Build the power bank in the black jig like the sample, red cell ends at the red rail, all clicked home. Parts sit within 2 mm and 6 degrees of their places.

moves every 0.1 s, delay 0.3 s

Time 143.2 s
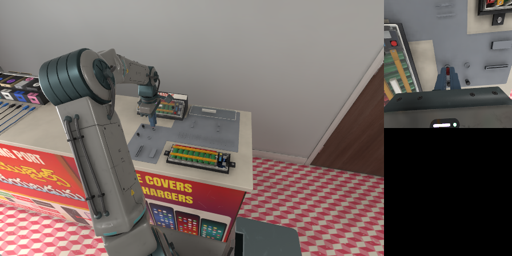C543 R455638405500600500480500402008e449540324 E423542

R554500460
R554500460
R554500460500500500500
R554500460
R553500461
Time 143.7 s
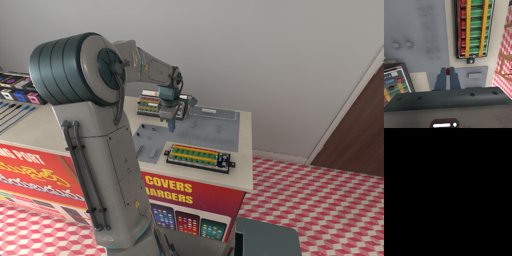C543 R481630386499600500480500402008e461530311 E423542

R549500463
R544500467
R538502472
R532504476
R525508481
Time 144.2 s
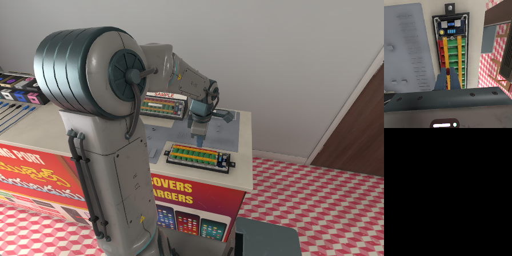C543 R508630366499600500480500402008e471525301 E423542

R518511486
R510512493500500500500
R505511498
R501507500
R500504500
